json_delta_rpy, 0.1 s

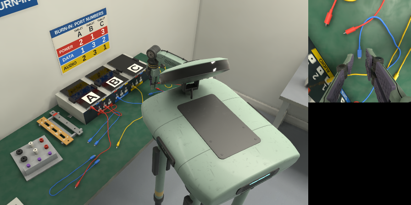R 728 -133 79, 0 3 -100, -100 -7 0, 27. Base. Camera -450 467 1125, 66 -34 -67, -45 -89 1

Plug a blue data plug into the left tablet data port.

{"arm": {"position": {"x": 0.2, "y": 0.3, "z": -6.1}}}
